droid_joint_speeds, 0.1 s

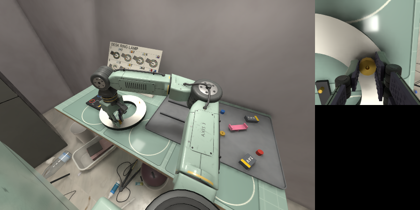R joints -3 99 -83 108 101 -94 27, 479 399 47, 0 0 -100, -100 9 0, 22. Torso joints 586. Base. Head 28 43. Camera 229 39 521, 64 35 -68, 47 -88 0

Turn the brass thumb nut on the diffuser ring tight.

[0.02, 0.13, -0.09, 0.03, 0.10, 0.14, 2.21, 0.90, 0.003, 0.000, 0.000, 0.00, 0.00, 0.00]
